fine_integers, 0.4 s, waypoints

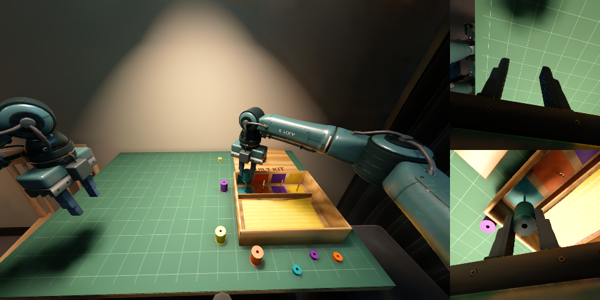R 545 -87 901, 0 0 -100, -50 -87 0, 28. L 373 335 966, -1 0 -100, 100 1 -1, 44. Base. Head -1 31. Camera 119 -1 1260, 86 -1 -52, -2 -100 0
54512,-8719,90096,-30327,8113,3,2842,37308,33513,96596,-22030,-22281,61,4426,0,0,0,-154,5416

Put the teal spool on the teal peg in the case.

54512,-8719,88896,-30327,8118,-9,2355,37305,33543,96601,-22001,-22244,179,4426,2,-11,1,-154,5417
